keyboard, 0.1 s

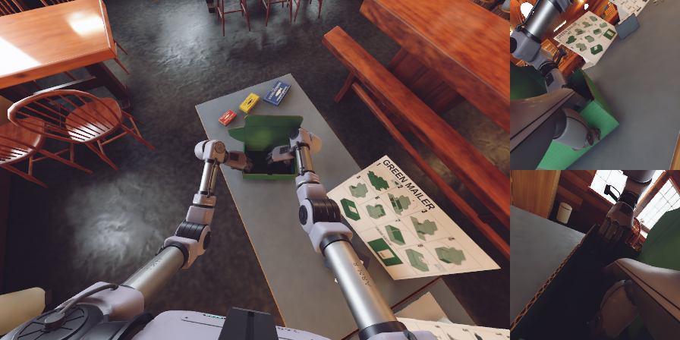R 115 795 340, -1 100 -6, -99 0 13, 58, tips 15 10 124, 24 84 125, 5 81 125, -14 85 121, -36 85 109. L -66 778 310, 12 99 6, -99 11 5, 13, tips 15 -48 122, 23 -76 125, 5 -76 124, -13 -75 122, -34 -77 109. Base. Head 8 68. Camera 1613, 0 93 37, 100 0 0

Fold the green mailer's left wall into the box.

R> z5 middle 0 1 0 L> x13 thumb 0 -2 -1 index 1 2 -1 middle 0 2 0 ring 0 1 0
